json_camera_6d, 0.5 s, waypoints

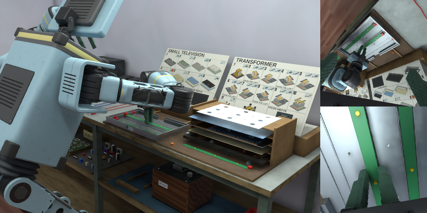R -55 68 1618, -3 96 27, -70 18 -69, 17. L -353 -299 1661, 42 91 6, 23 -18 96, 110. Base. Camera 1353, 3 -96 -28
{"right": {"position": [-0.055, 0.068, 1.618], "rotation": [0.717, 0.210, -0.665, -0.697, 0.179, -0.695], "gripper": 0.017}, "left": {"position": [-0.353, -0.299, 1.661], "rotation": [-0.878, 0.384, 0.286, 0.234, -0.177, 0.956], "gripper": 0.110}, "base": [0.000, 0.000, 0.000]}

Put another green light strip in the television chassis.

{"right": {"position": [-0.055, 0.082, 1.622], "rotation": [0.714, 0.212, -0.667, -0.699, 0.180, -0.692], "gripper": 0.009}, "left": {"position": [-0.353, -0.300, 1.660], "rotation": [-0.878, 0.384, 0.286, 0.234, -0.176, 0.956], "gripper": 0.110}, "base": [0.000, 0.000, 0.000]}
